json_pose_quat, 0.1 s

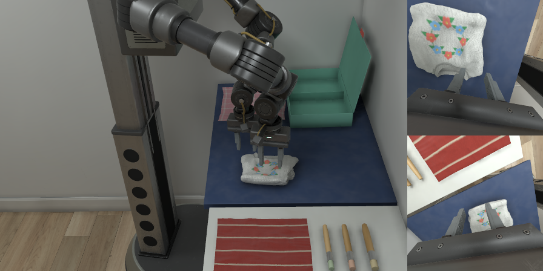R 408 -242 143, 0 -3 -100, -100 7 -1, 46. L 307 -83 75, 2 -1 -100, -100 6 -2, 44. Base. Camera 555 -1422 1093, -23 78 -57, 97 22 -9
{"right": {"position": [0.408, -0.242, 0.143], "rotation": [0.008, 0.681, -0.732, 0.011], "gripper": 0.046}, "left": {"position": [0.307, -0.083, 0.075], "rotation": [0.003, -0.684, 0.730, -0.013], "gripper": 0.044}, "base": [0.000, 0.000, 0.000]}

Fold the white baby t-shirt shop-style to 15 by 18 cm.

{"right": {"position": [0.401, -0.243, 0.142], "rotation": [0.002, 0.706, -0.709, 0.002]}, "left": {"position": [0.306, -0.077, 0.073], "rotation": [0.001, -0.708, 0.706, -0.002]}, "base": [0.000, 0.000, -0.001]}
